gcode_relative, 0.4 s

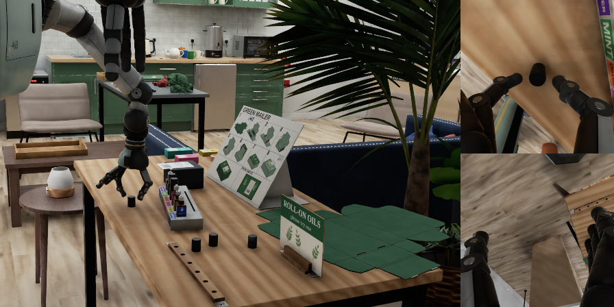R 366 -302 499, 0 0 -100, 0 100 0, 126, tips 0 -75 145, 23 74 147, 0 74 147, -23 74 147. L 282 536 41, -7 3 -100, 94 -34 -8, 39, tips 0 29 145, 23 -103 129, 0 -27 146, -23 -102 129. Base. Camera 487 -1164 566, 5 97 -22, 100 -5 3

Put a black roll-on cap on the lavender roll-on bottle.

T2 G91 G1 X-0.4 Y0.1 Z-6.7 A0.0 B0.0 C0.0 S23.7
T2 M100 (thumb) 0.0 -5.2 0.0
T2 M100 (middle) 0.0 5.5 0.0
